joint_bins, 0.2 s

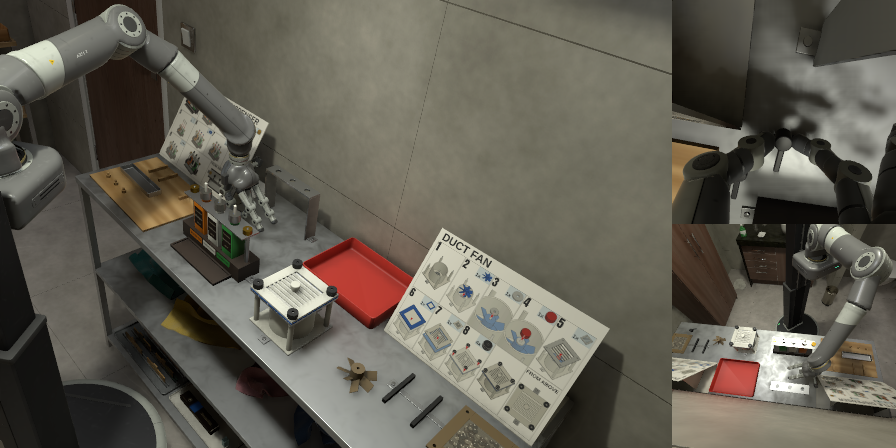R joints 12 76 -36 78 42 52 39, 566 -366 26, 0 0 -100, -51 -86 0, 18, tips 0 -22 175, 30 122 159, 0 19 178, -30 123 158. Torso joints 937. Base. Camera -779 -708 978, 82 2 -57, 11 -99 13

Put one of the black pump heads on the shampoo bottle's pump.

128 128 128 128 128 128 128 1 128 134 126 128 122 134 128 118 123 128 124 131 128 128 128 128
